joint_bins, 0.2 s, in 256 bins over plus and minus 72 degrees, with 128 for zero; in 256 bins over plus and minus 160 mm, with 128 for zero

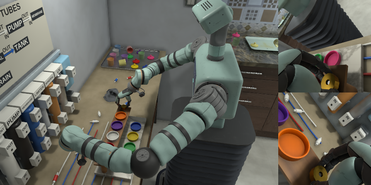R joints 50 27 -54 117 62 -116 102, 430 -17 958, -1 0 -100, 98 21 -1, 22, tips 13 21 104, 20 56 105, 6 56 105. L joints 52 64 -49 77 156 -126 -69, 432 335 957, 0 -1 -100, 72 69 -1, 22, tips 12 -21 104, 20 -56 105, 5 -55 105. Torso joints 307. Base. Camera 174 883 1727, 15 -79 -59, -98 -19 0

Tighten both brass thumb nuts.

125 115 131 122 137 91 170 23 128 131 127 128 128 128 128 128 128 136 124 119 125 135 108 118 20 128 128 128 128 128 128 128 128 128 128 128 128 128
